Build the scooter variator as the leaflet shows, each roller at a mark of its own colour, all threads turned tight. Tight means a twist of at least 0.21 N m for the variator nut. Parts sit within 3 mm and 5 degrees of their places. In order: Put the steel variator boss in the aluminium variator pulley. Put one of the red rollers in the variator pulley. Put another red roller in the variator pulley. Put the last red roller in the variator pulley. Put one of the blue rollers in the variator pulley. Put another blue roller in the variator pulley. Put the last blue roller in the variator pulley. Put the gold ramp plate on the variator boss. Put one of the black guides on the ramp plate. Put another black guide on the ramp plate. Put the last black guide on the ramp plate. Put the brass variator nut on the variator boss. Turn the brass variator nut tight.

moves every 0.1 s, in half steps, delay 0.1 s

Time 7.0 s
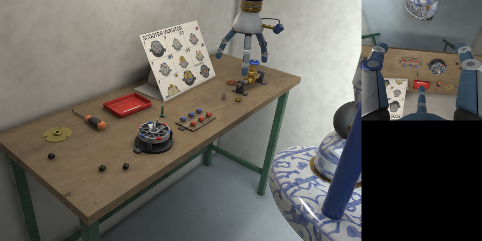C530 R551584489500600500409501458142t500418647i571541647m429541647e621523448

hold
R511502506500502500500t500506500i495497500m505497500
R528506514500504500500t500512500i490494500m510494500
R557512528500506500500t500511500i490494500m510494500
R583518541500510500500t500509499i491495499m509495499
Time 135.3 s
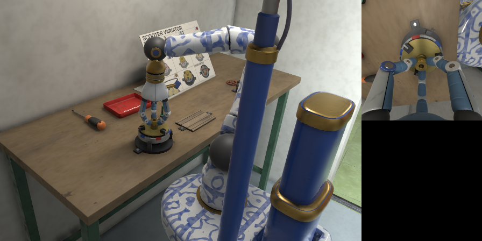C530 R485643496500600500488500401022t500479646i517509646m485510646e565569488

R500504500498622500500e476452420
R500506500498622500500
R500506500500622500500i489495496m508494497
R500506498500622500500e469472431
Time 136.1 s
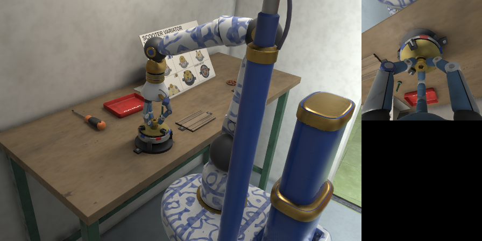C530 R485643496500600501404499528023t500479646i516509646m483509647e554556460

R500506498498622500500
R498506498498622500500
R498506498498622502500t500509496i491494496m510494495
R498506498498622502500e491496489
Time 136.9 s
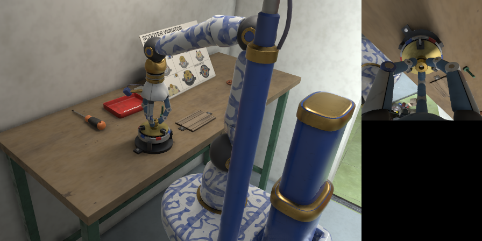C530 R485643496500600500544500590022t500480645i516510646m483510646e549554453

R498506498498622502500
R498504498498622502500
R498504498498622500500
R496504499498622500500
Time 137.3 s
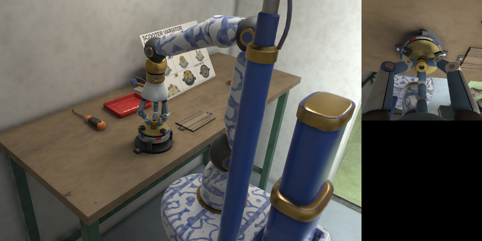C530 R485643496500600500597500524023t500481645i517510646m484510646e547554451

R498504500500614500500e498500500
R498504500500574500500
hold
hold
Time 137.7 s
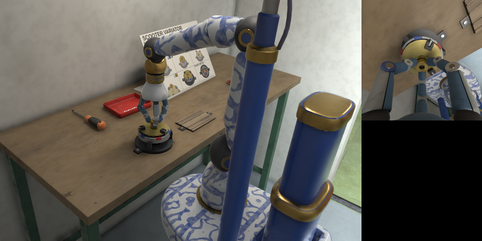C530 R485643496500600500592500461023t500481645i517510646m484511646e547554451

hold
Rt500503499i494497498m505496498
Rt500501500i499500500m501500500
Rt500499500i501500500m499500500
Rt500498500i501500500m498501500
Rt500497500i502500500
Ri502501500m498501500
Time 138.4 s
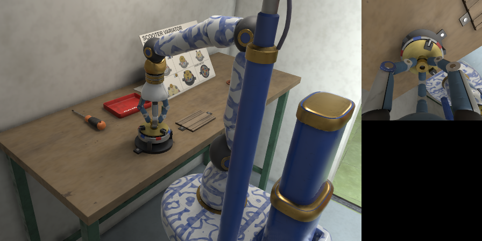C530 R485644496500600500592500461027t500479646i519511647m482512647e547554451

Rt500499500
hold
R500500500500476500500t500499501m498501500
R500498500500430500500t500498501i501501500m498500500
R500498500500394500500
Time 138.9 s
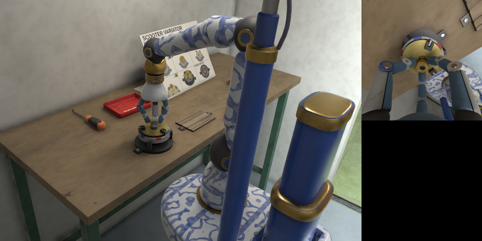C530 R485644496500600500596500473031t500477646i521512647m480513647e547554451

R500498500502380500500
R500498500502378500500t500499500
R500500500500380500500e509502511
R500500502500380500500
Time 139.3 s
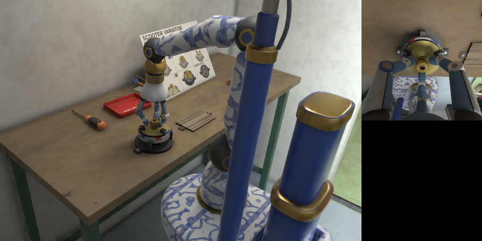C530 R485643496500600500584500554033t500475647i522513647m479513647e548554452

R500500500500380500500
R500500500502380498500
R500500500502380498500
R500500500500378500500e510502515
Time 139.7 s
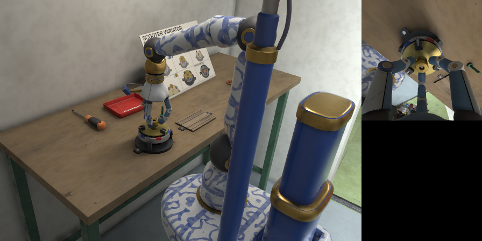C530 R485643496500600501513499599034t500475647i522513647m479513647e549554454

R500500500500380500500
R500500500500380500500
R500498500502380498500e513504522
R500498502502380498500
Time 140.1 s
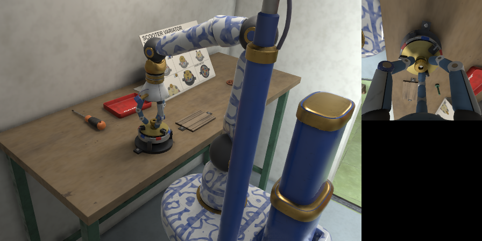C530 R485644496500600500432500574034t500475647i522513647m479513647e552555458

R500500502500380500500e520508533
R500500500500380500500
R500498500502380500500e526516548
R500498500502380498500
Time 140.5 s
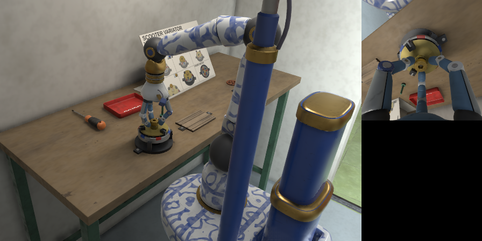C530 R485643496499600500400499496034t500475647i522513647m479513647e557557466

R500500500502380498500e530526564
R500500500500380500500
R500500500500380500500
R500500500502380498500e524544580
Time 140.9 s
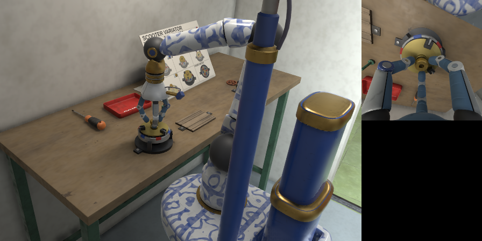C530 R485643496499600500439499421034t500475647i522513647m479513647e563564480

R500500500502380498500
R502500500500380500500
R500498500500380500500
R500498500502406500500t500505500i495497500m505497500e504550559
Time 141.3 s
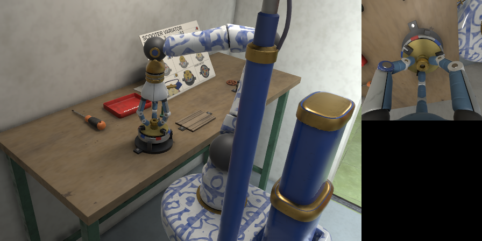C530 R485644496500600500521500402034t500475647i522513647m479513647e566575496

R500500500502452500500
Rt500505500i495497500
Rt500505500i499499499
Rt500502499i496497498m504498498
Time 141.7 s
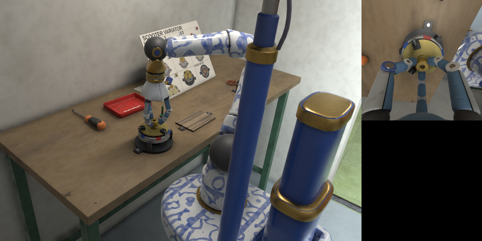C530 R485643496500600500551501414025t500480647i519511647m482510647e566579500

Rt500504498i491495496m508495496
Rt500507496i487492494m512493494
Rt500508496
R498500500500526500500i488493494
R498500500498572500500t500507497
R500500500498608500500i488494494e495446435
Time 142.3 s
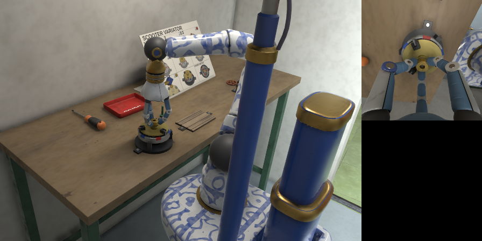C530 R485644496500600500539500408022t500481646i518509647m484510646e566575496

R500500500500620500500i487495494
R498500500500620500500
R498500500500620500500e478454420
R498500502500620502500
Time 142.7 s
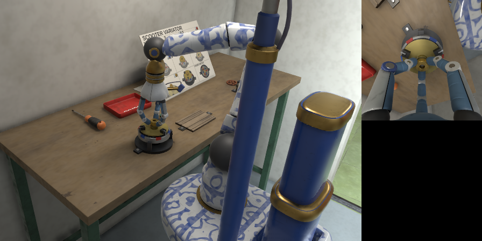C530 R485644496500600500457500410022t500481646i518509647m484509646e562564480

R498500502500620502500
R498500500498620502500e469470433
R498500500498620502500i486497495m509495496
R498502500498620502500
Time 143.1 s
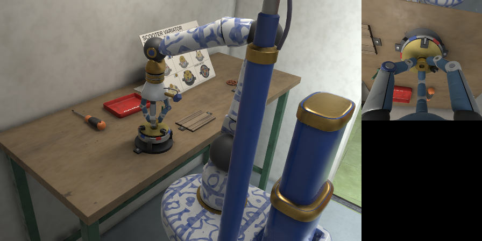C530 R485643496500600500403500475023t500480646i518508647m484509646e556557465

R496502499500620500500e473488458
R496502501500620500500
R496502501500620502500
R498502502500620502500
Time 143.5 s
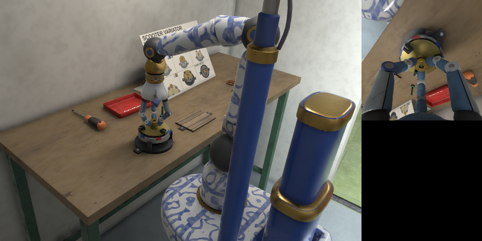C530 R485643496500600500419500558023t500480646i517508646m483508646e551555457

R498502502498620502500
R496502499498620502500
R496502499500620502500e493498493
R498502502500620500500t500509496i490497495m513496494
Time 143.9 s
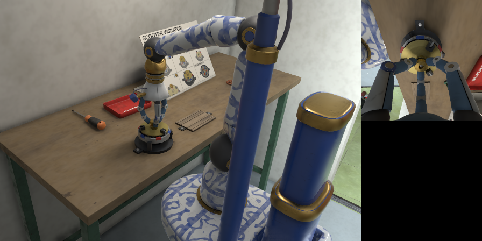C530 R485643496500600500492500600023t500480646i516509646m482508647e549554454

R498502502500620500500
R498502502500620502500
R498502502500620502500
R498500502500620502500
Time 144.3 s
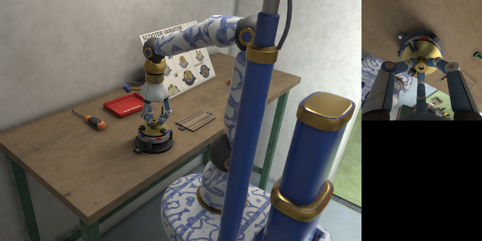C530 R485644496500600500571500570022t500481646i516509646m481509646e547554452

R498500502500620500500
R498502502500620500500
R498502500500620500500
R498500500500594502500
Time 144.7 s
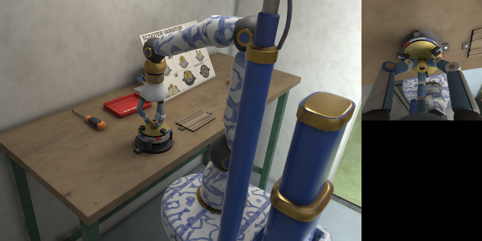C530 R485644496500600500600500491022t500482645i516510646m482511646e546554450

R498500502500548502500
hold
hold
Rt500504499i491496497m509494497
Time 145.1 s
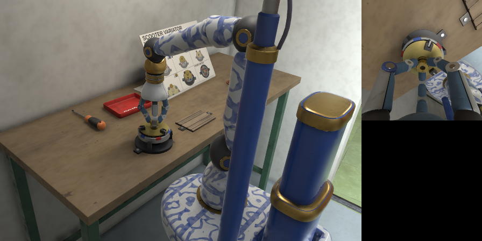C530 R485644496500600500591500459023t500482646i517511646m482512647e545554450

Rt500501500i497499499m503498499
Rt500499500i501500500m499500500
Rt500499500i501500500m499500500
Rt500498500i501501500m499501500
Rt500497500i502501500m499501500
Rm499501499
hold
